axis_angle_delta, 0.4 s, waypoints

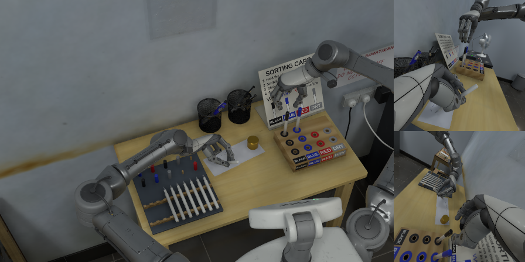R 636 -286 194, -1 5 -100, 34 94 4, 34, tips 14 26 134, 26 76 135, 7 76 135, -10 43 71. L 581 -51 68, -54 -48 -69, -57 81 -12, 4, tips 17 -41 133, 26 -61 135, 7 -62 135, -11 -40 65. Base. Camera -451 394 1602, 60 -20 -77, -35 -94 -3

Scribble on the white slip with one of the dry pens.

right position: 0.0 0.0 0.0; thumb: 0.0 0.0 0.0; index: 0.0 0.0 0.0; middle: 0.0 0.0 0.0; ring: 0.0 0.0 0.0
left position: -2.3 -0.2 3.4; rotation: 0.06 0.89 -0.45 0.2; gripper: 0.0; thumb: 0.1 -2.8 -1.3; index: -0.3 1.5 -0.6; middle: -0.2 1.4 -0.7; ring: 0.0 0.0 0.0
base: 0.0 0.0 0.0
